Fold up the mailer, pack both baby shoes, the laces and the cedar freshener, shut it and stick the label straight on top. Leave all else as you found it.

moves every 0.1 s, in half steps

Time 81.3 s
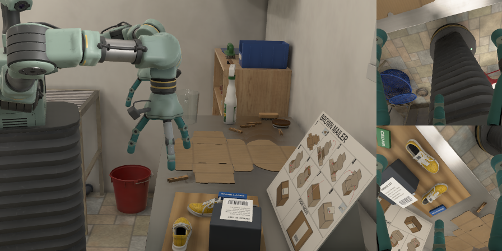C517 R491595501500600500472500596142t500418647i571541647m429541647e425531477 L475596612500600500528500404142t500582647i571459647m429459647e442547675

R496496501 L496498501
R496492501 L498494502
R496482501e506486503 L498482502e501486496
R498466502e506468503 L498466502e501470496
R498446502e506450503 L496446501e501450496
R496430501e505436505 L496430501e501438494
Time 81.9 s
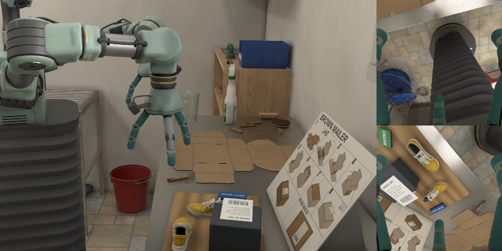C517 R491591501500600501472499596142t500418647i571541647m429541647e425528477 L475592612500600500528500404142t500582647i571459647m429459647e442543674

R496424501e505432505 L496424501e499432494
R496428501e505434505 L496430501e501434494
R496432501e505438505 L496434501e501438494
R498440502e508444503 L498442502e503446496
R498442502e508444503 L498442502e503446496
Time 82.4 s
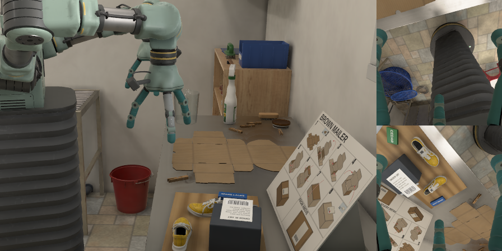C517 R491578501500600501472499596142t500418647i571541647m429541647e424515477 L475579612500600500528500404142t500582647i571459647m429459647e442530674

R498442502e508444501 L498442502e503446496
R496440501e506442501 L496440501e503442496
R496440501e506442501 L496442501e503444496
R496448501e506446499 L496450501e502450498
R496464501e508460499 L496464501e503464496
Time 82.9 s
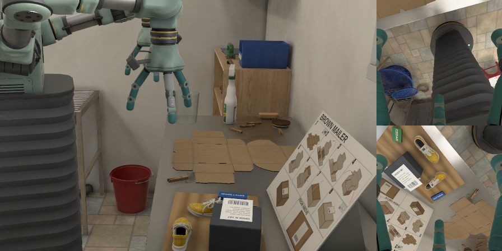C517 R491568501500600500472499596142t500418647i571541647m429541647e424504477 L475568612500600500528500404142t500582647i571459647m429459647e442519674

hold
hold
R496496501
hold
hold
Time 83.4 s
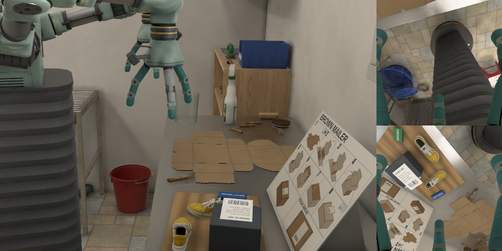C517 R491565501500600500472499596142t500418647i571541647m429541647e425501477 L475566612500600500528500404142t500582647i571459647m429459647e443517675

hold
L495496503
B503507491
B508519475
B515532456
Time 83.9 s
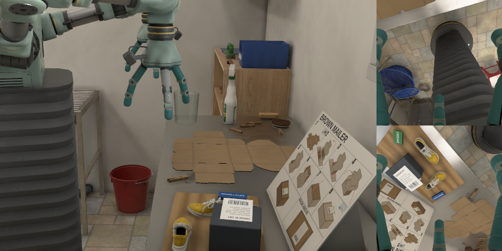C517 R489565499500600501475499597142t500418647i571541647m429541647e422501478 L475565611500600501525501403142t500582647i571459647m429459647e445517676

B519542443
B522548436
B522549436
B520542443
B515531457
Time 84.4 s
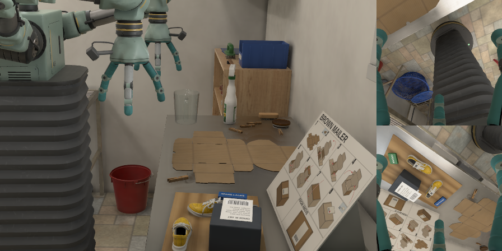C517 R472564503500600500493500600142t500418647i571541647m429541647e400501493 L480565615500600500507500400142t500582647i571459647m429459647e464517681

B508517476
hold
hold
hold
hold
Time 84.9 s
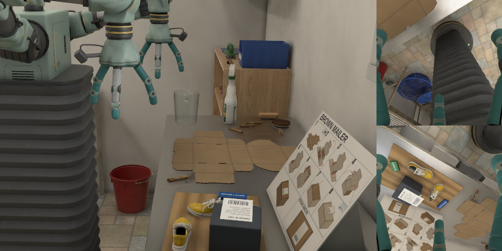C517 R467565500500600501500499600142t500418647i571541647m429541647e396501495 L481565611500600501501501400142t500582647i571459647m429459647e468516681

hold
hold
hold
hold
hold
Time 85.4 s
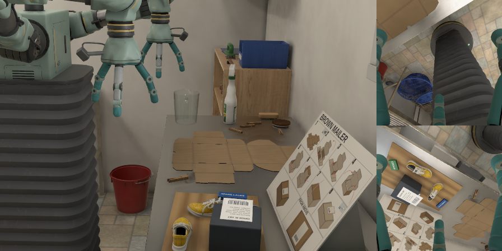C517 R467565502500600500499500600142t500418647i571541647m429541647e396501496 L482566613500600500501500400142t500582647i571459647m429459647e468517681

hold
hold
hold
hold
R513494548522480485500t500505500i496498500m504498500 L503510563487508522500t500495500i495503500m505503500
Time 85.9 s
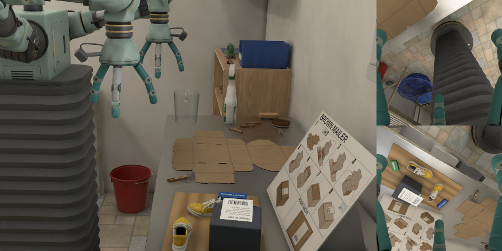C517 R467565501500600501500499600142t500418647i571541647m429541647e396501496 L482565613500600500501500400142t500582647i571459647m429459647e468517681

R527490591545460470500t500512500i490494500m510494500 L502522620473516545500t500488500i489506500m511506500
R538480627565446455500i490494500m510494500 L498530674452522562500t500488500i490506500m510506500
R539464643571442444500t500510499i491495499m509495499 L485528694438524566500t500490500i491505500m509505500
R535444643574448436500t500506500i491495500m509495500 L471516696420518559500t500494500i491506500m510506500
R528426638575454430500t500505500i490495500m510495500 L458500688409512551500t500495500i490506500m510506500e417640716
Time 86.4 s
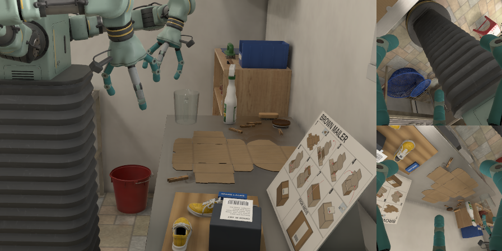C517 R474561524520590540465468588117t500433646i557533647m443533647e393516489 L480570640465590473493469405117t500567647i557467647m443467647e465533716

R518406622578464427500t500505500i490494500m510494500 L451474667401500540500t500495500i490505500m509505500e396636695
R510388609578472425500t500506500i490494500m510494500 L450448644396488531500t500494500i490505500m510506500e380622670
R501372591580482425500t500508500i490494500m510494500 L457420615401476524500t500493500i490506500m510506500
R491362575582490425500t500508500i490494500m510494500 L466396590408468521500t500492500i490506500m510506500
R480354556586498428500t500509500i490494500m510494500 L480374566416462522500t500491500i490506500m510506500
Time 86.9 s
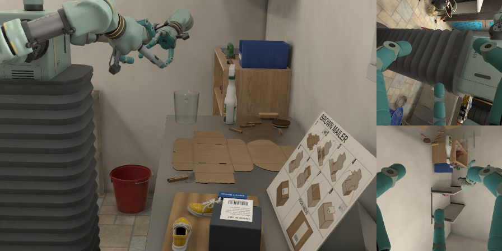C517 R477539546541541581431456557088t500443647i543525647m457525647e388539485 L471559666455545423510417446088t500558647i542475647m458476647e443556749

R474356537587504434500t500508500i490494500m510494500e485632508 L493362547423458525500t500491500i490506500m510506500
R475366521587510444500t500509500i489494500m511494500e490624513 L507358537429456532500t500491500i489506500m511506500
R482380510587512456500t500510500i490494500m510494500e505614519 L515360535434456539500t500491500i495503500m505503500
R497404506583512472500t500512500i495497500m505497500e523606524 L528372532441458546500t500488500i495503500m505503500
R513424508579510487500t500512500i496498500m504498500e540596528 L540388532446460551500t500488500
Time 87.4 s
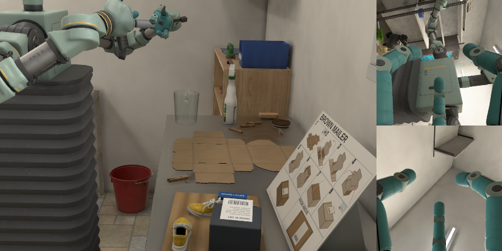C517 R474512551550474583417457536057t500457647i529517647m471517647e386563487 L472532673478495403536407496061t500543647i531482647m469482647e428564759

R534452515572508503500t500512500 L552410530451462555500t500496499i493504498m507504498
R553476526564506516500t500509497i486492495m514492495 L563432526457464560500t500484495i478513491m522513491
R569504537556506529500t500503500i499499500m501499500 L574460519462464565500t500495498i495503498m505503498
R580524546547504539500t500501500 L581484514466466568500t500483495i485509493m515509493
R587548551537506548500 L586510509469468570500t500504502i512493504m488493504
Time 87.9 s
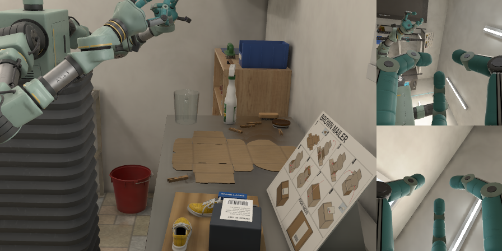C517 R485506555558448563424437517041t500469646i524514646m476514646e397574493 L486518678511465407565432533029t500528644i517490643m483490643e422567762

R591566556531508553500 L590528505469470572500t500505503m489493504
R591582556522510554500 L590544503470472576500
R587592555514514553500 L589552501468474578500
R581600553504516553500 L585558500466476582500
R574606549494520552500 L581564500463478584500
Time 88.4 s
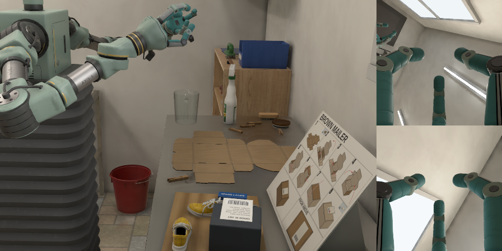C517 R504522566577463551452413509045t500469646i526515647m474515647e408570494 L505526680546461421580480557049t500533647i528484646m472484646e420571761

R568612546480522550500 L575574497463480587500
R562618546469522548500 L570582492462482591500
R556622545453520546500 L564594489462482595500
R548624546441518544500 L560606489465480598500
R531628547427510544500 L555620498471474597500e532478489
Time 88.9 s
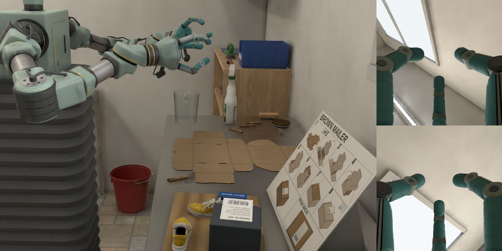C517 R517546575591499542483407534045t500469646i526515647m474515647e420561497 L520543679575480437565543563049t500533647i528484646m472484647e423570760

R513630550421502545500 L551628508482470592500
R488632553414490546500 L545636521493466588500
R466632552412480546500 L538638532501464585500
R442630548410470545500 L526636542512462583500
R425628543410460547500 L515632547518464580500
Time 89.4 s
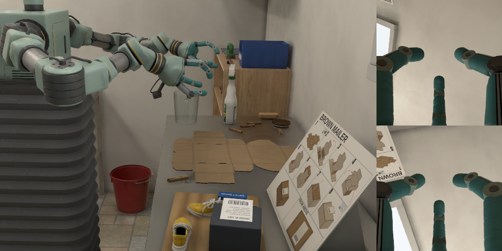C517 R516573585582546534502438579045t500469646i526515647m474515647e434554503 L530571683586525455514573567049t500533647i528484646m472484647e429564758

R414626534417454552500 L507628550527472575500
R414628524424448560500 L507628548530482571500
R426640511435448567500 L526638532527500563500
R443654504444448575500 L549652511521516552500
R464668499451452574500 L570662494514522541500
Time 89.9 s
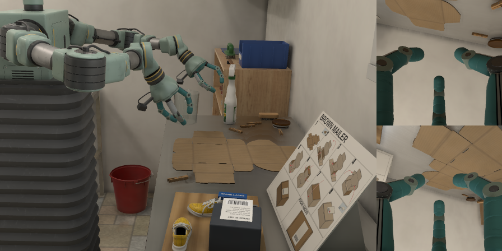C517 R500602589546586521486483598045t500469646i526515647m474515647e445548512 L534599691568568471476557578049t500533647i528484646m472483647e439560752

R482676497457454568500 L581666484509520532500
R494676499461456561500 L582664478506510525500
R502670498464458551500 L577656475505502519500
R502626498474468537500 L554616480
R500574498 L528568488503496505500
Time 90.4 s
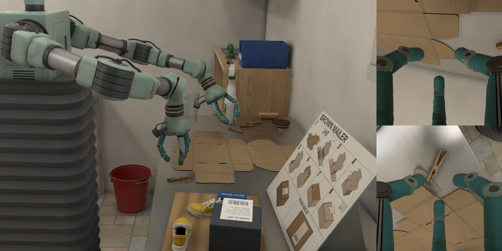C517 R498636588503600503462499592045t500469646i526515647m474515647e457558530 L549631688552580469473549583049t500533647i528484646m472483647e453570731

hold
R494504499 L498504500
hold
hold
hold
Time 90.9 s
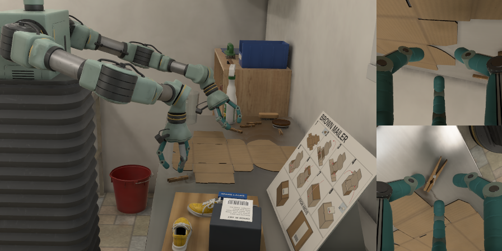C517 R497639588500600500459500591045t500469646i526515647m474515647e458560532 L551634687552580471472548583049t500533647i528484646m472483647e454572728

hold
hold
R498494500 L494492499
hold
hold
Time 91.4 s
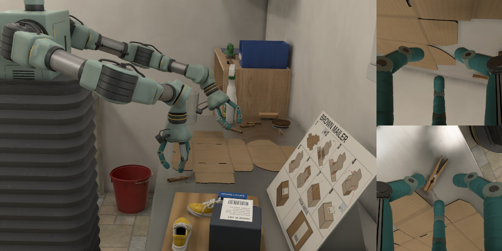C517 R498639588500600500459500591045t500469646i526515647m474515647e458560532 L551634687552580471472548583049t500533647i528484646m472483647e454572728

hold
L496496497
hold
hold
R500520498498496500500
R502542498498492500500
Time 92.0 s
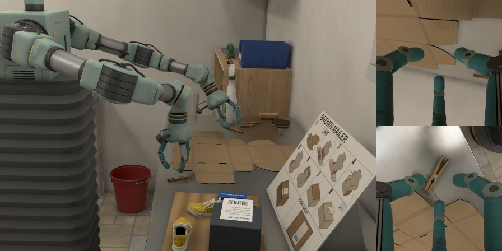C517 R498640588500600500458500591045t500469646i526515647m474515647e458560532 L551634687552580471472548583049t500533647i528484646m472483647e454572728

R502556498
R500552498
R498534498
hold
R498504500
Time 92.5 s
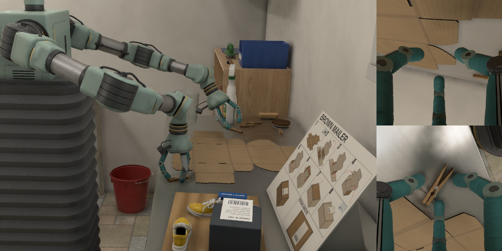C517 R498648587500600500456500590045t500469646i526515647m474515647e458566534 L551634687552580471472548583049t500533647i528484646m472483647e454572728

hold
Ri501501500m499501500
hold
Rt500504500i495498500m504498500
Ri496498500
Rt500504500i496498500
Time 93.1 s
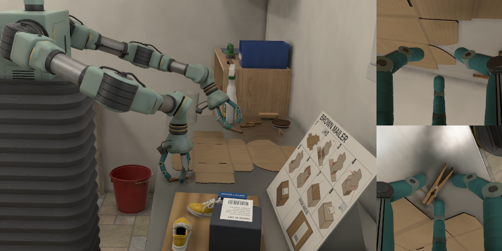C517 R498648587500600500456500590040t500472646i524514647m476514647e458566534 L551634687552580471472548583049t500533647i528484646m472483647e454572728

Rt500504500i496497500m504497500
Rt500504500i496497500m504497500
Rt500504500i496498500m504498500
Rt500504500i496498500m504498500
Rt500504500i496498500m504498500
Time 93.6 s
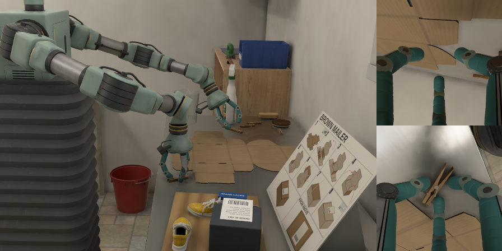C517 R498648588500600500456500590028t500478646i519511647m481511646e458566534 L551634687552580471472548583049t500533647i528484646m472483647e454572728

Rt500504500i496498500m504498500
Rt500504500i496498500m504498500
Rt500504500i496498500m504498500
Rt500504500i496498500m504498500
Rt500499500i496497500m504497500
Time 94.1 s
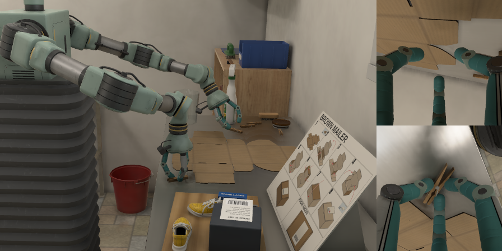C517 R498648587500600500456500590018t500483647i514509647m486509647e458566534 L551634687552580471472548583049t500533647i528484646m472483647e454572728

Ri496497500m499500500
Ri498498500
Rt500506498i498498498m503498498
Rt500510497i495496496m509495496
Rt500511496i492494495m512493494
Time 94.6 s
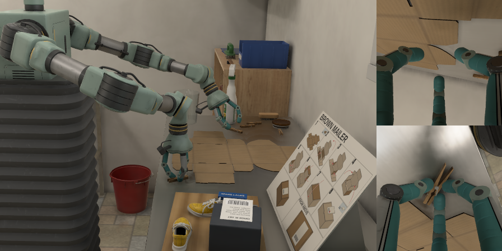C517 R498649587500600499456500590015t500482646i511507646m487508646e458566534 L551634687552580471472548583049t500533647i528484646m472483647e454572728

R498492500m509493495
R496480499m503493497
R500464488i497494497m501494498
R506448471i497493497m500493498
R515448442
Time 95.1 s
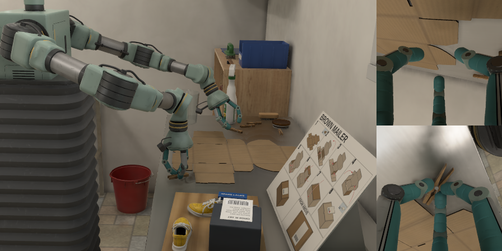C517 R499645586500600499456501590008t500483647i507506644m493506644e458564533 L551634687552580471472548583049t500533647i528484646m472483647e454572728

R523462414i495495497m505495497
R528480393
R532492381
R532498379
R531504385
